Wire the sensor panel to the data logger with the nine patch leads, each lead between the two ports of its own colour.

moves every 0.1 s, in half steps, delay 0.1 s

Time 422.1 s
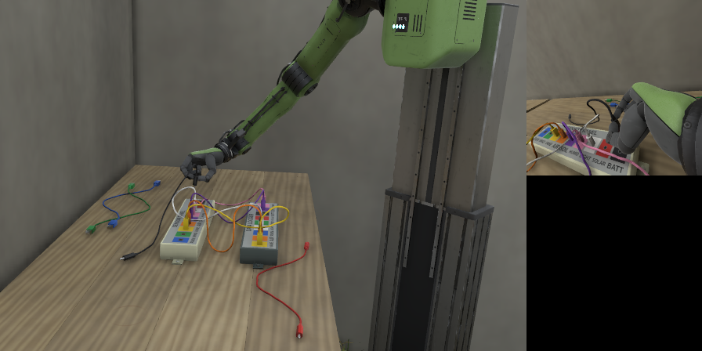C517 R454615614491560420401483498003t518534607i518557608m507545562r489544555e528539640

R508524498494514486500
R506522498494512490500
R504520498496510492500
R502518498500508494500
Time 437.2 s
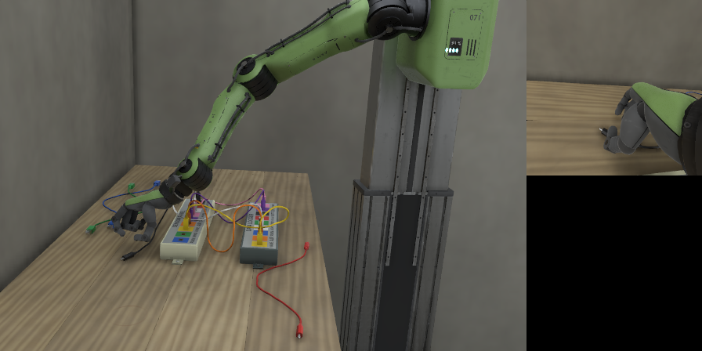C517 R426630537475589461409492540014t517526606i517568608m507543574r490540566e496535580

R500536498488520496500
R502526500492516498500
R502518500494512498500
R500514500496510500500
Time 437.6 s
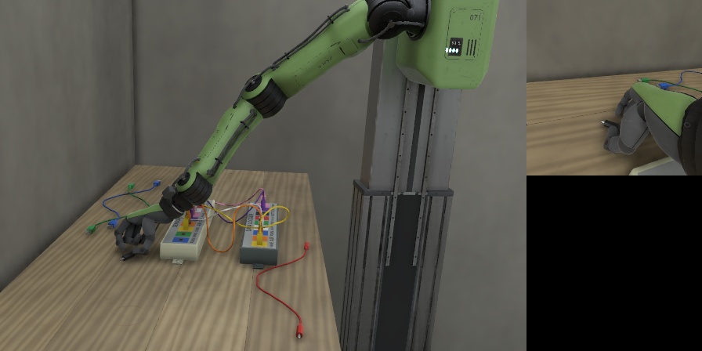C517 R426638536472586457415498553014t517526606i517568608m507543574r490540566e502545575

R500512500498506500500
R500514500502502498500
R500514500
R500512500
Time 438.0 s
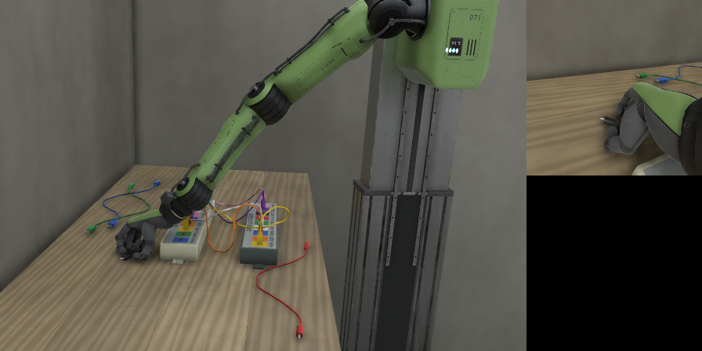C517 R426641536471586458417500556014t517526606i517568608m507543574r490540566e504548571

hold
hold
hold
Rt499505501i500496501
